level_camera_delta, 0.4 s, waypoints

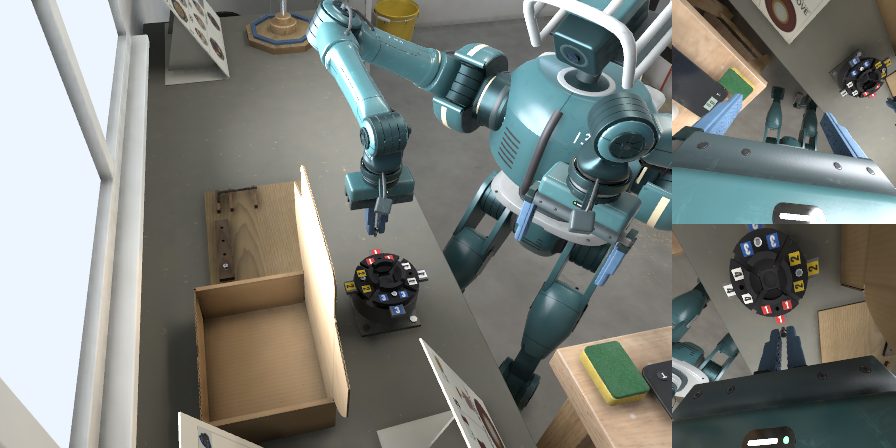R 85 711 695, 0 100 1, -98 1 -22, 9. L 322 555 497, 0 100 0, -74 0 68, 110. Base. Camera 878, 1 71 70, 100 -2 0

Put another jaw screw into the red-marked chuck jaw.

R512538485499500500491 L500500500
